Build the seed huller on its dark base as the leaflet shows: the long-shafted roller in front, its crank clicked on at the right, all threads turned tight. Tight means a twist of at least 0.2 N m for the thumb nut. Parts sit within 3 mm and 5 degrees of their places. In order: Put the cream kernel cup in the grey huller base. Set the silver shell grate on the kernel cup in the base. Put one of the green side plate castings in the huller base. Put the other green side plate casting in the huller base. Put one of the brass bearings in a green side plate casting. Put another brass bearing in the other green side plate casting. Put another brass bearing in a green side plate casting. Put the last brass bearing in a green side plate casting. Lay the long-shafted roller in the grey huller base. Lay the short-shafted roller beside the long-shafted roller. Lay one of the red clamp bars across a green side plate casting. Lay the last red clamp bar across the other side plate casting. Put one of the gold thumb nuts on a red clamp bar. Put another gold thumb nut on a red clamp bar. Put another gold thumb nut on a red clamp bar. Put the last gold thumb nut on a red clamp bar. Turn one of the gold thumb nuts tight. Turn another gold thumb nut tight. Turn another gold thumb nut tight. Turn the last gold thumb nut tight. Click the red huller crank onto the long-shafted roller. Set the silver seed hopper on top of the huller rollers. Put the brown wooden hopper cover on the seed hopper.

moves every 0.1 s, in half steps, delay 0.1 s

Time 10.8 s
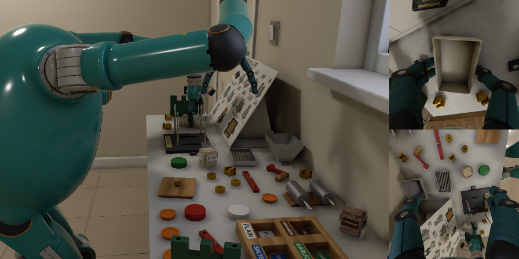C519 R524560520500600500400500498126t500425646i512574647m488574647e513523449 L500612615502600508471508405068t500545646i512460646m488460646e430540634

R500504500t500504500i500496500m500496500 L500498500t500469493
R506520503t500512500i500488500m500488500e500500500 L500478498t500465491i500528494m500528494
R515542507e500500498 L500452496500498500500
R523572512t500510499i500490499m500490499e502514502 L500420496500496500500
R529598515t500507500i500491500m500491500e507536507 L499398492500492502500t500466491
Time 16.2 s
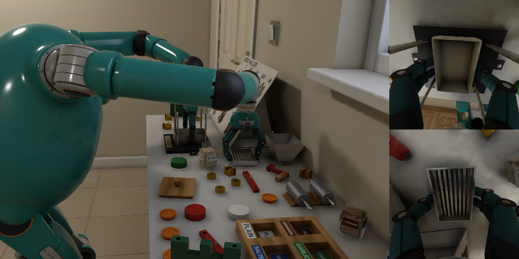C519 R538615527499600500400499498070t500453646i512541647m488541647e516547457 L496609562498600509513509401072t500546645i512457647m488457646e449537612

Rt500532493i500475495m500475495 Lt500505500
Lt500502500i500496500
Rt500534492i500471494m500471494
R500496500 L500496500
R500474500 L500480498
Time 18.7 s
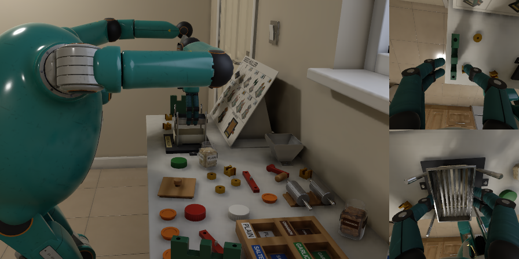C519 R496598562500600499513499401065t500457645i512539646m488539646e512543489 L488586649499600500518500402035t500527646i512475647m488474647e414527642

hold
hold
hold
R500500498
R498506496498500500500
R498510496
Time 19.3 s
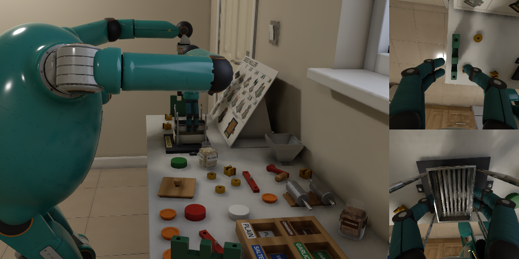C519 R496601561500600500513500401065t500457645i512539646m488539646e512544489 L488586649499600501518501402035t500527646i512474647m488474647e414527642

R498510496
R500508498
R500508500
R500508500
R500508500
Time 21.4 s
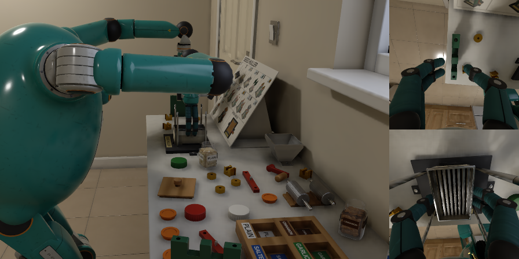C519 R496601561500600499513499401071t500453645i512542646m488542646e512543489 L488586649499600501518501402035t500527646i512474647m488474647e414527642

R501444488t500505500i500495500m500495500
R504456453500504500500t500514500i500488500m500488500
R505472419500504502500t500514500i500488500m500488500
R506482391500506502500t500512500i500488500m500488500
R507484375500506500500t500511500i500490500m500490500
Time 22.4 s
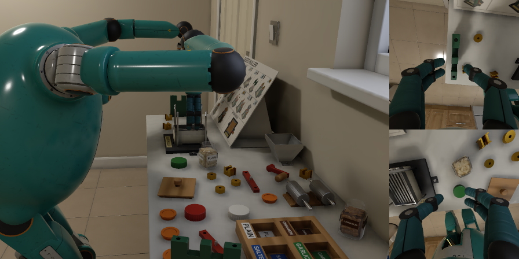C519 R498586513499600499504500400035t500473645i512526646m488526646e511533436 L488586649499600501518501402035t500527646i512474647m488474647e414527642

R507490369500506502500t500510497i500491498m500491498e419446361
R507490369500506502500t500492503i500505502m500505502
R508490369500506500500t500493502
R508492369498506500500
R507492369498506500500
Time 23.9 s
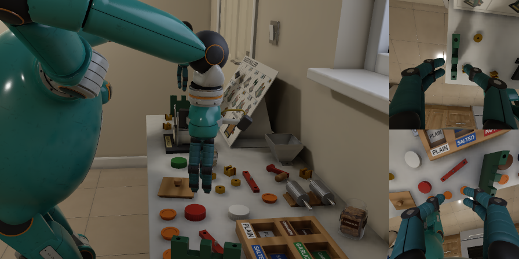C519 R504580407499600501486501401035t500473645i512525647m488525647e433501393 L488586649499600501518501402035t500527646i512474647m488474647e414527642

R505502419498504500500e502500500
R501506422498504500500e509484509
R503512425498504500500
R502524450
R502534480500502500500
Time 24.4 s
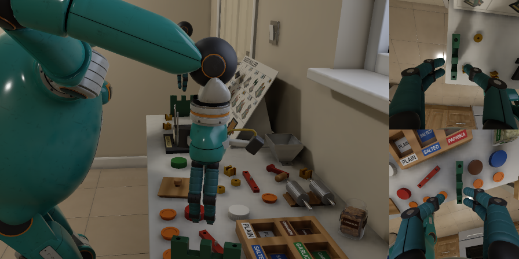C519 R505582386499600501483500401035t500473645i512525647m488525647e435501393 L488586649499600501518501402035t500527646i512474647m488474647e414527642

R502526496
hold
hold
R498518504
R501540506500500498500
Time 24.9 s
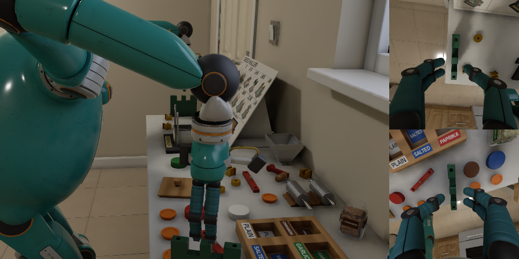C519 R505586384499600501482500402035t500473645i512525647m488525647e437502393 L488586649499600501518501402035t500527646i512474647m488474647e414527642

R503554506
R500560504t500504500i500496500m500496500
R498554502t500504499i500497499m500497499
R500540500t500513496i500490497m500490497
R500522500t500504500i500495500m500495500
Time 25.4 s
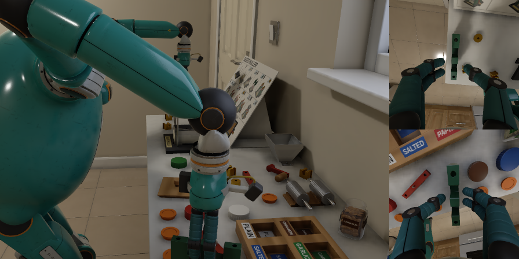C519 R505601386499600501482501402028t500477645i512522646m488523646e442504392 L488586649499600501518501402035t500527646i512474647m488474647e414527642

R500508500t500502501
Rt500500502i500499501m500499501
Rt500502501i500497501m500497501
Rt500504500i500496500m500496500
Rt500504500i500496500m500496500
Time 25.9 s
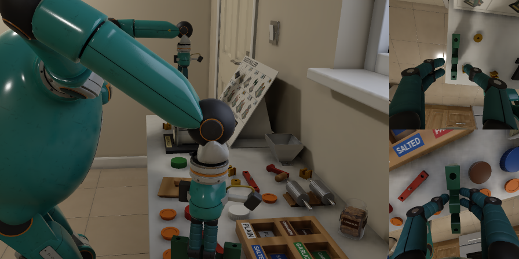C519 R505602385499600501482501402016t500483645i512516647m488516647e443504392 L488586649499600501518501402035t500527646i512474647m488474647e414527642

Rt500504500i500495500m500495500
Rt500504499i500496499m500496499
Rt500516492i500487494m500487494
Rt500527484i500478489m500479489
Rt500530482i500476488m500476488
R500494500t500530482i500476488
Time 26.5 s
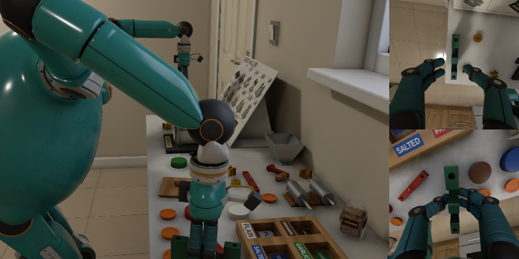C519 R505603385499600501482501402009t500486644i512513646m488513646e443504392 L488586649499600501518501402035t500527646i512474647m488474647e414527642

R500474500e486498499
R500450502t500529483m500476488e474494500
R501434506e472488504
R498430518e474486506
R497440553500498500500e479484508
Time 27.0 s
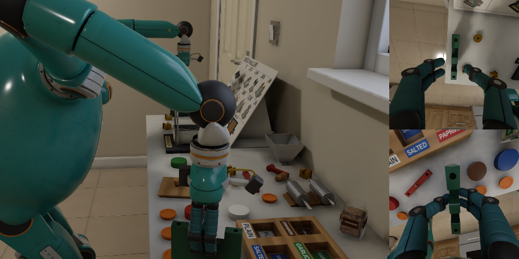C519 R505592386499600501482501402009t500487644i512513646m488513646e437502392 L488586649499600501518501402035t500527646i512474647m488474647e414527642

R498456589500496500500e487484509
R496468615500494500500e499486508
R495476627500492500500e508490505
R495478631500492500500e522496504
R495480631500494500500e536502501
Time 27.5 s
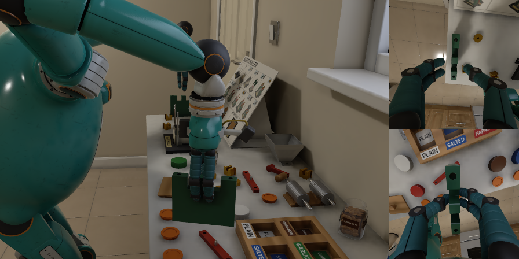C519 R504582417500600499488499401009t500487644i512513646m488513646e437498394 L488586649499600501518501402035t500527646i512474647m488474647e414527642

R495480631502494500500e548508500
R495480631502492500500
R496480633502492500500
R497478631502494500500
R496478633502494502500
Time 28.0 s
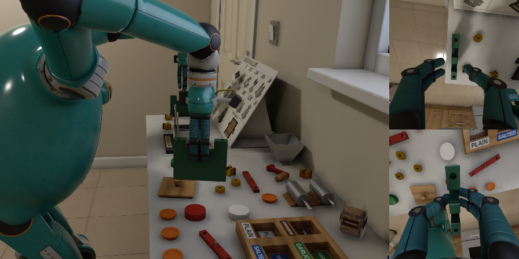C519 R502577449500600499494499400009t500487644i512513646m488513646e457502395 L488586649499600501518501402035t500527646i512474647m488474647e414527642

R495480631502492502500
R495480631502492500500
R496480633500494500500e656582587
R496478633500494500500
R494478633500494500500
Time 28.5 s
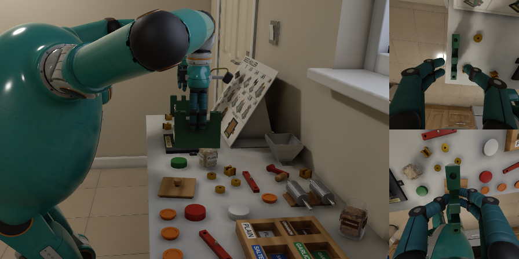C519 R501572484500600499501499400009t500487644i512513646m488513646e497522415 L488586649499600501518501402035t500527646i512474647m488474647e414527642

R492480631502494500500
R492480631502492500500
R493480629500492500500e546490638
R493480629500492500500e526466632
R493478631502492500500e511458626
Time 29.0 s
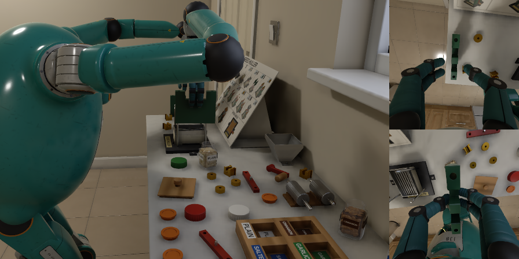C519 R500567520500600499507499400009t500487644i512513646m488513646e514524453 L488586649499600501518501402035t500527646i512474647m488474647e414527642

R493482625502494500500e501470622
R496486609502494500500e495486607
R497498585502494500500e493498581
R498512548
R500520518
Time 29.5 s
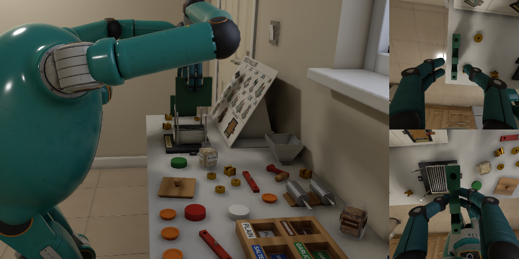C519 R498564548500600499513499401009t500487644i512513646m488513646e513521478 L488586649499600501518501402035t500527646i512474647m488474647e414527642

R500516502
hold
R500498498
hold
hold
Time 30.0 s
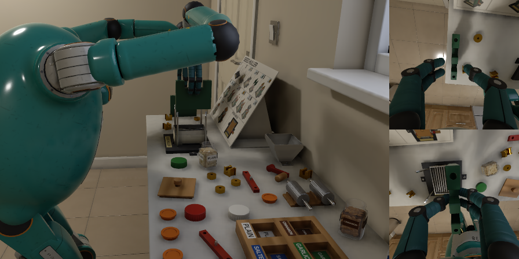C519 R498567549500600499513499401009t500487644i512513646m488513646e514522478 L488586649499600501518501402035t500527646i512474647m488474647e414527642

R498502498498500500500
R496506498494500501500
R496508498494500501500
R498506498496500500500
R498506498
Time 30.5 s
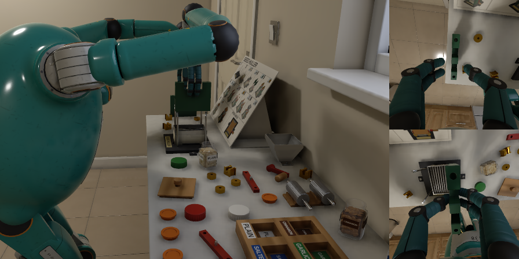C519 R498569549499600496513496401009t500487644i512513646m488513646e514523479 L488586649499600501518501402035t500527646i512474647m488474647e414527642

R498506500
R500506500
R500498500
R500492500
hold
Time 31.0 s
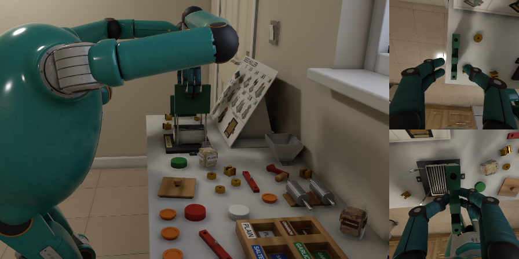C519 R497570549499600496513496401009t500487644i512513646m488513646e514523479 L488586649499600501518501402035t500527646i512474647m488474647e414527642

hold
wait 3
R502498502
R502498502498500502500
R500498500
R498500498
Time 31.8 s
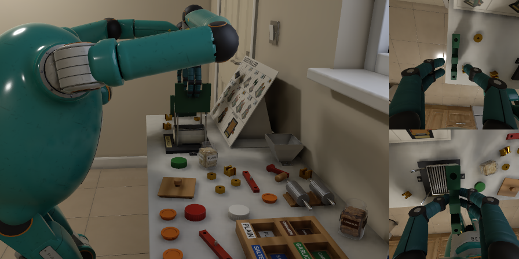C519 R498569549499600495513495401009t500487644i512513646m488513646e514523480 L488586649499600501518501402035t500527646i512474647m488474647e414527642

hold
R496498500
R498498502
R500498504
R502502504
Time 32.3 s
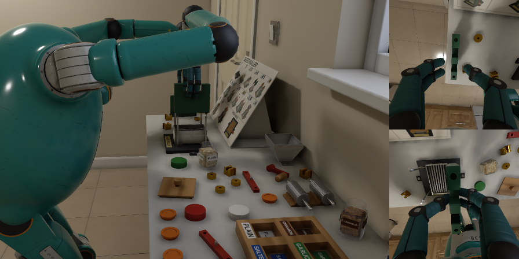C519 R497570549498600495513495401009t500487644i512513646m488513646e514523480 L488586649499600501518501402035t500527646i512474647m488474647e414527642

R500506500
R500508498
R500508498
R500510500
R500510500
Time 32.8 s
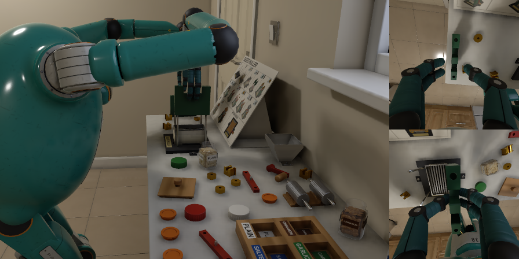C519 R497572549498600495513495401009t500487644i512513646m488513646e514525480 L488586649499600501518501402035t500527646i512474647m488474647e414527642

R500508500
R500508498
hold
hold
hold
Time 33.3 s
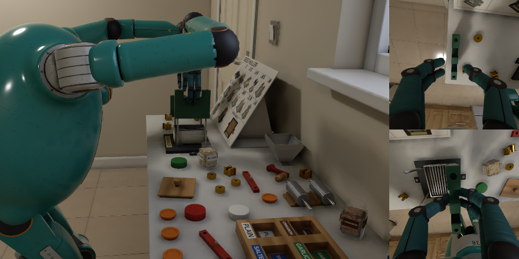C519 R497575549498600495513495401009t500487644i512513646m488513646e514526480 L488586649499600501518501402035t500527646i512474647m488474647e414527642

R500518500
R500542500
R500558500
R500560500
R502564498500500498500
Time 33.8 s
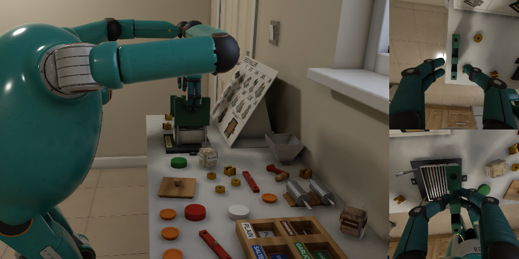C519 R497584549498600495513495401009t500487644i512513646m488513646e515532479 L488586649499600501518501402035t500527646i512474647m488474647e414527642

R502564498
R502558500
R502546500
R502524500
hold
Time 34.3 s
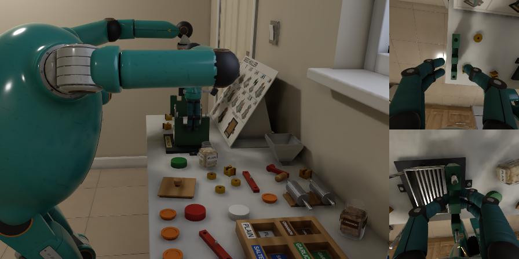C519 R497600549499600495513495401009t500487644i512513646m488513646e515539479 L488586649499600501518501402035t500527646i512474647m488474647e414527642

R502500498498500500500t500528484i500475487
hold
hold
L502518498
L502538498
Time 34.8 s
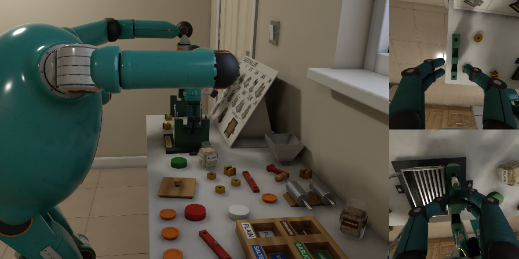C519 R497600549499600495513495401009t500487644i512513646m488513646e515539479 L488586649499600501518501402035t500527646i512474647m488474647e414528642

L502556500
L502560500t500495500i500505500m500504500
L502554500t500491497i500507498m500506498
R502504500t500522489i500481491m500481491 L502542500t500496500i500503500m500503500
Rt500508497i500493498m500493498 L500522500t500496500i500505500m500504500
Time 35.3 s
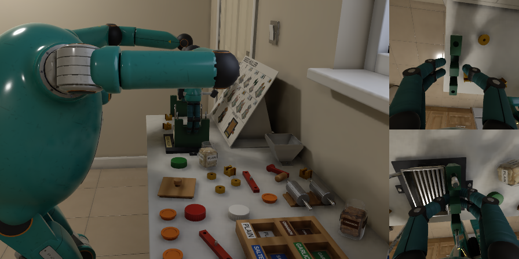C519 R497600549499600495513495401009t500487644i512513646m488514646e515539479 L488601649499600501518501402025t500521645i512479646m488478646e415534642

Rt500499500i500501500m500501500 L500508500t500498501m500503501
Rt500498500i500502500m500502500 Lt500496500i500505500m500504500
Rt500496500i500502499m500502499 Lt500496500i500505500m500505500
Rt500495500i500503499m500503499 Lt500495500i500505500m500505500
R502502498t500492501i500506500m500505500 Lt500496500i500505500m500505500
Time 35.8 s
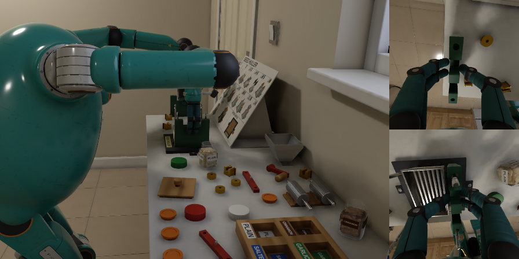C519 R497600549499600495513495401014t500485643i512517646m488517646e515539479 L488603649499600501518501402016t500517645i512484647m488483646e415535642

Rt500490502i500505500 Lt500501500i500501500m500505500
Ri500503501 Lt500494498i500505498m500504499
Rt500498501 Lt500482492i500514494m500513495
Lt500470484i500522490m500521490
Lt500468481i500525488m500524488
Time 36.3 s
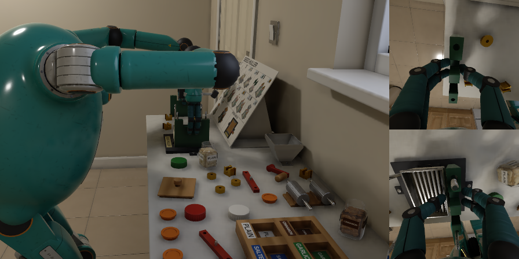C519 R498600549499600494513494401028t500476645i512522647m488521646e515539479 L488603649499600501518501402011t500514645i512487646m488487647e415535642

R500496500 L500494500i500526487m500525487
R500474502 L500474500
R500448502 L500450498
R498426502502506500500 L499432492
R500422498502516500500t500496500i500504500m500505500 L500426482
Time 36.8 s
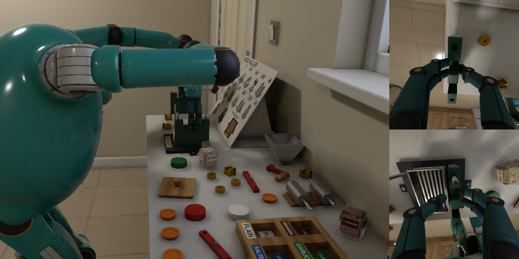C519 R498592549499600494513495401027t500477645i512522647m488521646e515534479 L488596649499600501518501402009t500513645i512487646m488487647e414531642

R512444479500526498500t500492500i500508500m500508500 L505428447500502500500
R528478453500534498500t500493500 L508438411
R545506422502544498500 L510450387500502500500
R557520397502554498500e504498385 L511454379500502500500e526472482
R562530388502556500500e493500376 L511458377e534472477
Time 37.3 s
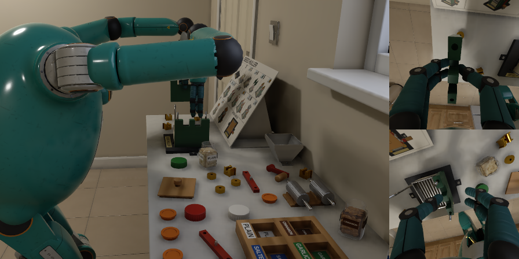C519 R505584537500600496481496402042t500469645i512529647m488529646e516530462 L490580628500600501517501401009t500513645i512487646m488487647e417524640

R562536388502554500500 L511458377498502500500e544476470
R564542388502554498500 L511458377498504500500e547478466
R561546392502554498500 L509460377e551474459
R552546407502550498500 L511458375
R540546428502542498500 L510460381500502500500
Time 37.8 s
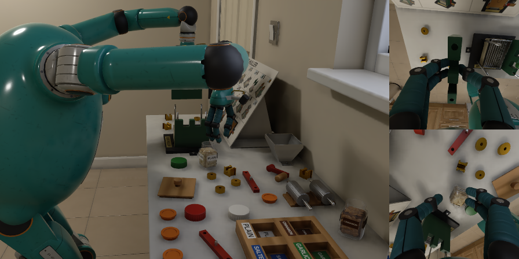C519 R522595507499600499434499425043t500469645i512530647m488529646e509532433 L493569594500600501515501401009t500513645i512487646m488487647e430517630

R523546460500532500500 L507472401
R507542487500522500500 L505484423498502502500
R500526500 L504504457
R498508502500502500500 L503518486
L500516500
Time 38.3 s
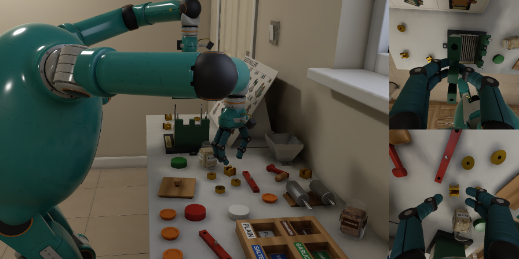C519 R526605500499600500420499440043t500469645i512530647m488529646e508534429 L495566574499600500513501401009t500513645i512487646m488487647e438515621

hold
R500500500
hold
hold
L500502498502500500500
L500508498504500500500
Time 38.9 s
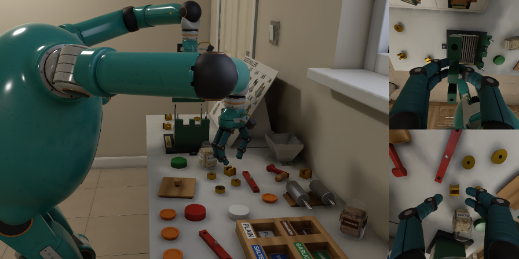C519 R526605500499600500420499440043t500469645i512530647m488529646e508534429 L495568574499600501513501401009t500513645i512487646m488487647e439516621

L500508498504500500500
L500506498
L500506498
L500506500
L500498500t500471483m500526486
